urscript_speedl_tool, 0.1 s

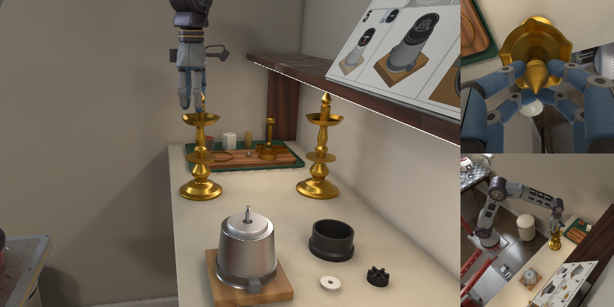R -90 190 902, 0 100 0, -7 0 -100, 23, tips 18 -20 146, 18 19 146, -18 8 141, -18 -7 142. Base. Camera 426, 1 33 94, 100 -2 0

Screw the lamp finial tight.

speedl(in_tool([0.006, 0.040, -0.001, 0.00, 0.00, -2.14]), a=5)
rq_move(199)
set_thumb([0.000, 0.000, 0.000])
set_index([0.000, 0.000, 0.000])
set_middle([0.000, 0.000, 0.000])
set_ring([0.000, 0.000, 0.000])
set_base([0.000, 0.000, 0.00])
